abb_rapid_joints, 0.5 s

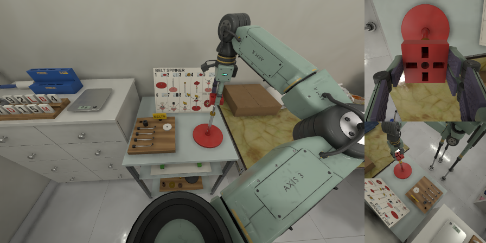R joints 70 109 -71 91 -69 108 -53, 687 -181 277, 0 0 -100, 98 -17 0, 58. Torso joints 575. Base. Head -3 45. Camera 237 -4 586, 70 -4 -71, -5 -100 0
MoveAbsJ [70.5,109.1,-70.8,90.9,-69.4,107.8,-53.0], vmax, fine, tool0;
g_MoveTo 57.5;
Set_torso [574.5];
Set_base [0.0,0.0,0.0];
Set_head [-2.9,45.4];

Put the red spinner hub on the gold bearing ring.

MoveAbsJ [70.9,108.6,-71.7,92.1,-69.8,106.6,-52.7], vmax, fine, tool0;
g_MoveTo 48.0;
Set_base [0.0,-0.2,0.0];
Set_head [-2.8,45.4];
